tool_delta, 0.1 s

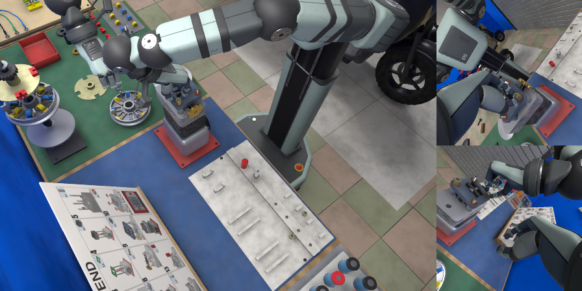R -227 586 489, 1 100 0, 60 0 -80, 11, tips 13 23 104, 13 56 106, 5 37 63, -8 34 56. L -77 614 470, 0 100 0, -88 0 -48, 4, tips 11 -29 103, 13 -53 106, 5 -38 53, -9 -36 46. Base. Camera 880, 3 88 48, 100 -4 0

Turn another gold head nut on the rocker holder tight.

R500500500500500500499t500500500i500501500m500500500r500500500 L500500500500500447503t501503500i500500499m500500500r500500500 B500500500
